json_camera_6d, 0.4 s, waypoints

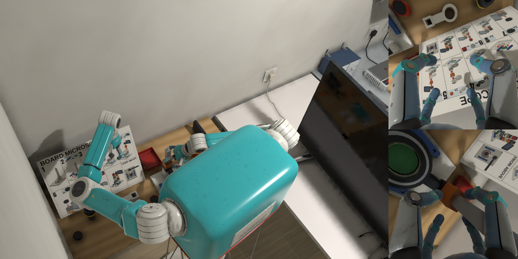R -107 141 1794, -58 39 71, -39 -90 17, 49, tips 0 -31 123, 32 0 123, 0 31 123, -31 0 123. L -351 94 1626, -15 59 79, -56 61 -56, 71, tips 0 42 123, 42 0 123, 0 -42 123, -43 0 123. Base. Camera 2414, 8 -61 -79
{"right": {"position": [-0.107, 0.141, 1.794], "rotation": [-0.710, 0.178, -0.681, -0.393, -0.903, 0.173], "gripper": 0.049, "thumb": [0.000, -0.031, 0.123], "index": [0.032, 0.000, 0.123], "middle": [0.000, 0.031, 0.123], "ring": [-0.031, 0.000, 0.123]}, "left": {"position": [-0.351, 0.094, 1.626], "rotation": [0.816, 0.525, -0.241, -0.558, 0.609, -0.564], "gripper": 0.071, "thumb": [0.000, 0.042, 0.123], "index": [0.042, 0.000, 0.123], "middle": [0.000, -0.042, 0.123], "ring": [-0.043, 0.000, 0.123]}, "base": [0.000, 0.000, 0.000]}

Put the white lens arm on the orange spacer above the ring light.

{"right": {"position": [-0.039, 0.065, 1.797], "rotation": [-0.562, 0.406, -0.720, -0.514, -0.854, -0.081], "gripper": 0.052, "thumb": [0.000, -0.032, 0.123], "index": [0.033, 0.000, 0.123], "middle": [0.000, 0.032, 0.123], "ring": [-0.032, 0.000, 0.123]}, "left": {"position": [-0.355, 0.197, 1.673], "rotation": [0.891, 0.356, -0.280, -0.450, 0.625, -0.637], "gripper": 0.072, "thumb": [0.000, 0.042, 0.123], "index": [0.042, 0.000, 0.123], "middle": [0.000, -0.043, 0.123], "ring": [-0.043, 0.000, 0.123]}, "base": [0.000, 0.000, 0.000]}
